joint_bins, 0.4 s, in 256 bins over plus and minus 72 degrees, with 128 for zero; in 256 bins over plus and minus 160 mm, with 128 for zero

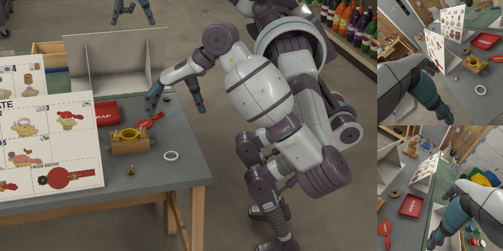R joints 150 30 -81 114 82 -97 83, 645 31 357, 0 0 -100, 100 0 0, 83, tips 21 -14 152, 22 125 154, 8 54 93. L joints 24 72 55 131 84 -102 26, 480 495 265, 0 0 -100, -100 0 0, 119, tips 21 14 152, 30 -130 154, 6 -130 154. Torso joints 292. Base. Camera 461 1585 925, -1 -83 -55, -100 1 0

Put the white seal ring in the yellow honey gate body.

128 128 128 128 128 128 128 178 128 128 128 128 128 128 128 128 128 128 128 128 128 128 128 128 255 128 128 128 128 128 128 128 128 128 128 110 178 128
